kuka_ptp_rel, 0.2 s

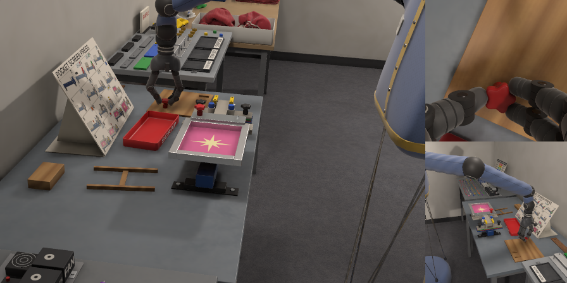R joints 94 52 -123 71 -62 12 -88, 834 -623 45, 1 0 -100, -95 -32 -1, 20, tips 0 -21 176, 15 23 178, -15 21 178. Torso joints 780. Base. Camera 487 1346 801, 7 -90 -42, -99 -10 5

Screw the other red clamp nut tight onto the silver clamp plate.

PTP_REL {A1 0.28, A2 0.11, A3 0.02, A4 0.19, A5 -0.25, A6 -0.01, A7 0.00}
GRIP(5.4)
